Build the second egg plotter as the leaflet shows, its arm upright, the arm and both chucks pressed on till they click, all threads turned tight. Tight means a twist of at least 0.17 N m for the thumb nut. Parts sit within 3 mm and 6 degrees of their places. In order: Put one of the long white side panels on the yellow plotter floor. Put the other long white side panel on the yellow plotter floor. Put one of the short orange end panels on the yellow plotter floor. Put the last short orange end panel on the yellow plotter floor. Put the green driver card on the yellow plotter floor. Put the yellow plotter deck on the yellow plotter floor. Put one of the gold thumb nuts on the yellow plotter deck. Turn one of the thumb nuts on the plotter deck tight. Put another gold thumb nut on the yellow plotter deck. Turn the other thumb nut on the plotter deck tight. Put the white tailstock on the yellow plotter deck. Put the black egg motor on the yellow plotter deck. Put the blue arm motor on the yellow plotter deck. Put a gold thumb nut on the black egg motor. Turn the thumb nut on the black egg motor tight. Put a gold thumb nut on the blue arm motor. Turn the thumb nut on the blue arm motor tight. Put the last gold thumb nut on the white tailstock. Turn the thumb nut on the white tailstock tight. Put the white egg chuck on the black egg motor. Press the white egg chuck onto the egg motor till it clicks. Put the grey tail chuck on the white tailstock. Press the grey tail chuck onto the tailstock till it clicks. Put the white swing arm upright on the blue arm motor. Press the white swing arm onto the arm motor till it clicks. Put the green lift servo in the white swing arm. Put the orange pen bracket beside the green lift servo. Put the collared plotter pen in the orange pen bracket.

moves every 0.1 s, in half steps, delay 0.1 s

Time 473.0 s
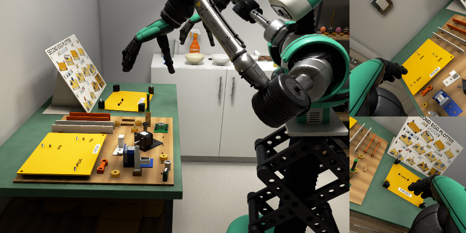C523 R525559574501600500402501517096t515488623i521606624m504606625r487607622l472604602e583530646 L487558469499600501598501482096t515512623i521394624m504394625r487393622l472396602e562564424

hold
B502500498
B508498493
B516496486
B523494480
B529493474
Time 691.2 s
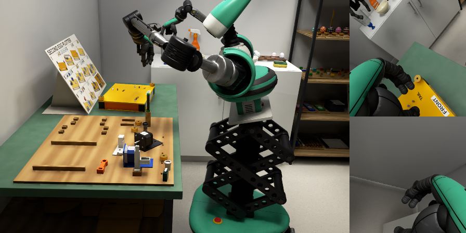C523 R495586743500600500407500538040t515519625i523574626m506574625r490540566l478539560e587582748 L473588612499600501470501405028t514475624i523432625m507432625r490460566l479461559e508560522

L485484413499460498500
L485488413497460499500
L487492416498460501500
L487494421498460501500e549524460
L488498427500460500500e544524468
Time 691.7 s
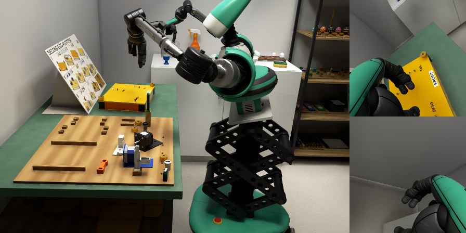C523 R495586743500600500407500538040t515519625i523574626m506574625r490540566l478539560e587582748 L469584590499600501505501400028t514475624i523432625m507432625r490460566l479461559e520567508

L490502438500462500500e533532473
L492506455499468498500
L495504473499476498500
L500502487498486501500
hold
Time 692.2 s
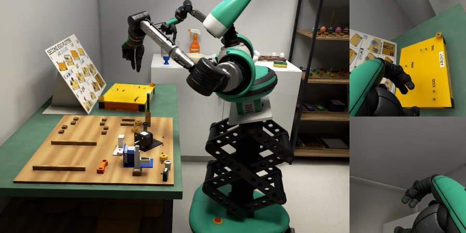C523 R495586743500600500407500538040t515519625i523574626m506574625r490540566l478539560e587582748 L466585576500600501535501406028t514475624i523432625m507432625r490460566l479461559e528573502

hold
hold
hold
B499503501
B498509502
B496516504
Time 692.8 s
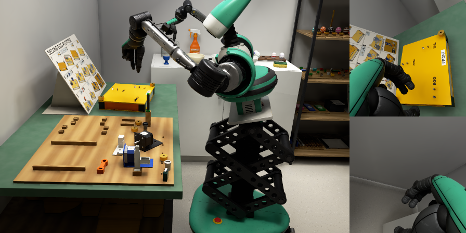C523 R495586743500600500407500538040t515519625i523574626m506574625r490540566l478539560e587582748 L467585576499600500537501407028t514475624i523432625m507432625r490460566l479461559e529574501

B494522506
B492529508
L501500497 B491535510
B490541511
B488545513
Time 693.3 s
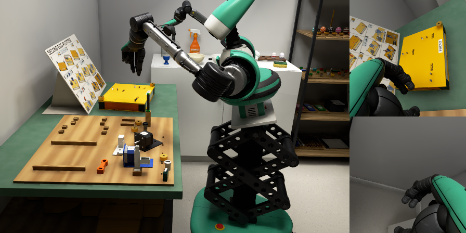C523 R493586728500600500407500536040t515519625i523574626m506574625r490540566l478539560e585582736 L468585561499600500539500408028t514475624i523432625m507432625r490460566l479461559e532573488

B487550514
B486554515
B485557515
B484559516
B484561517
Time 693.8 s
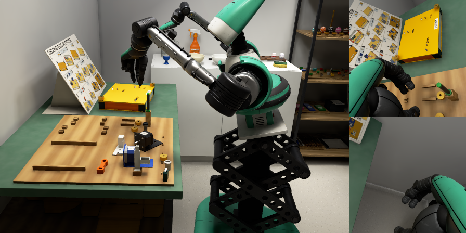C523 R489586697500600500405500531040t515519625i523574626m506574625r490540566l478539560e581582709 L473585528499600500543501410028t514475624i523432625m507432625r490460566l479461559e541573459

B484562517
B483562517
B483561517
B484559516
B485556516
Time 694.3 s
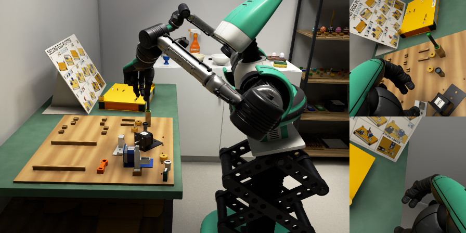C523 R487586659501600500403500525040t515519625i523574626m506574625r490540566l478539560e578582676 L481585489499600500549501413028t514475624i523432625m507432625r490460566l479461559e553574424

B486554515
B487550514
B489546512
B490540511
B491535509
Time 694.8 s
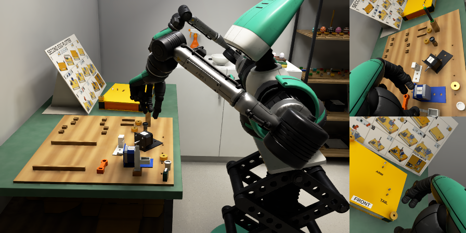C523 R487586626500600501402500520040t515519625i523574626m506574625r490540566l478539560e577582649 L490585457499600500553501415028t514475624i523432625m507432625r490460566l479461559e564574395

B492528508
B494522506
B496515505
B498509502
hold
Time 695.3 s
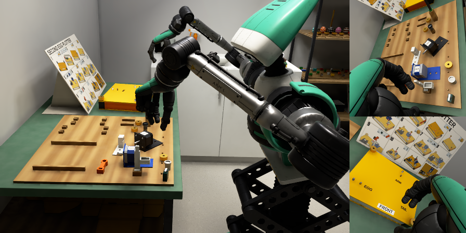C523 R488585610500600501402500518040t515519625i523574626m506574625r490540566l478539560e577582634 L495585440499600500555501417028t514475624i523432625m507432625r490460566l479461559e571574381

hold
hold
hold
hold
hold
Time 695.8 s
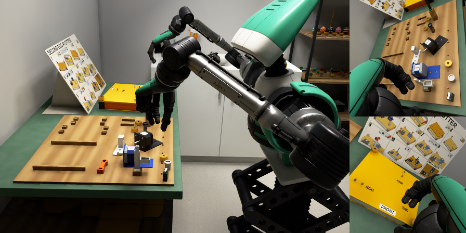C523 R488586609500600500402500518040t515519625i523574626m506574625r490540566l478539560e577582634 L495585440499600500555501417028t514475624i523432625m507432625r490460566l479461559e571574380

hold
hold
R498498496
R491498478
R479496448
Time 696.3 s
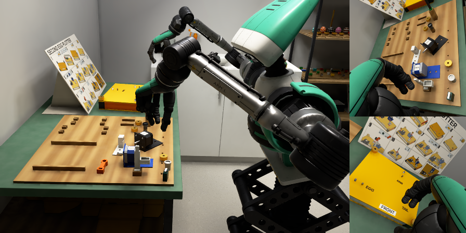C523 R488586609500600500402500518040t515519625i523574626m506574625r490540566l478539560e577582634 L495585440499600500555501417028t514475624i523432625m507432625r490460566l479461559e571574380

R467496411502498499500
R460496378
R462498360500496500500
R471502355
R482506367
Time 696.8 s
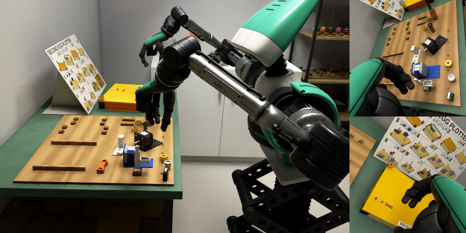C523 R480585586501600501401501516040t515519625i523574626m506574625r490540566l478539560e561577629 L495585440499600500555501417028t514475624i523432625m507432625r490460566l479461559e571574380

R492506391498498501500
R497504427
R500502466
R500500491
hold
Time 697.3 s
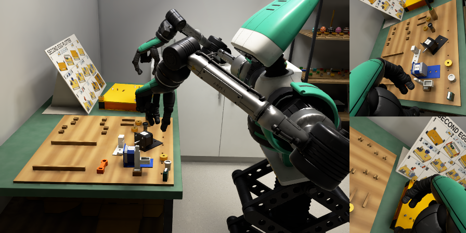C523 R477586562501600500401501515040t515519625i523574626m506574625r490540566l478539560e547573621 L495585440499600500555501417028t514475624i523432625m507432625r490460566l479461559e571574380

hold
hold
R492506455501498502500t500506500i500496500m500496500 L505496493
R482510410i500495500m500495500 L509490484
R476516382i500495500 L521488459
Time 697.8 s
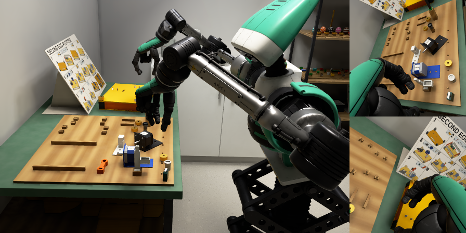C523 R477586560500600500401500515038t515520625i523573626m506574625r490540566l478539560e545573620 L495585439499600500555501417028t514475624i523432625m507432625r490460566l479461559e572574380

R474518383500498500500t500504499i500498500m500499500e433478429 L531490438500498500500
R478522385t501509498i500496499m500497499r500500498l501500498 L538496430
R480522389t500500499i500499500m500499500r499500500l501500500 L537502437499498498500
R478528390498498501500t500498500 L527508456
R476534391498496501500r500500501 L514508475
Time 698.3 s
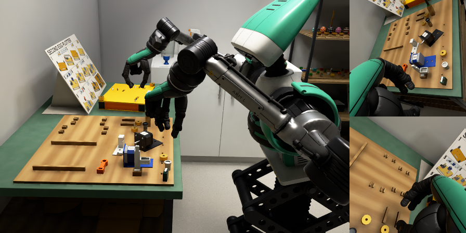C523 R470591531501600501401501513023t516530623i523567625m506568625r490540565l479539559e528568602 L502583426499600500556501417028t514475624i523432625m507432625r490460566l479461559e579580378

R475542393t500498501i500501500 L506506490
R477548397
R480558407499498503500
R482566419
R487570441
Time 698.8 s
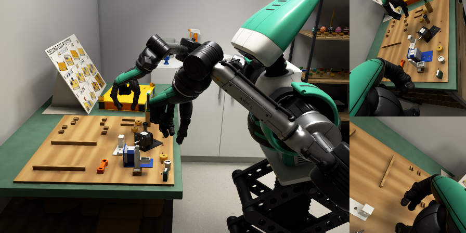C523 R465601507501600500401501511028t515526624i523568625m506569625r490540566l479539560e518570581 L504585422499600500556500417028t514475624i523432625m507432625r490460566l479461559e581582377

R491564462500498500500
R494548480
R496528493
R499514498498500501500
hold
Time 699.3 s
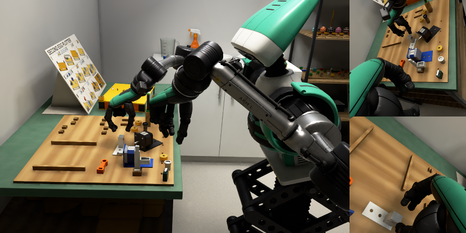C523 R462616495501600501400501510028t515526624i523568625m506569625r490540566l479539560e515575573 L504585422499600500557500417028t514475624i523432625m507432625r490460566l479461559e581582377

hold
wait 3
L501500497
hold
hold
hold
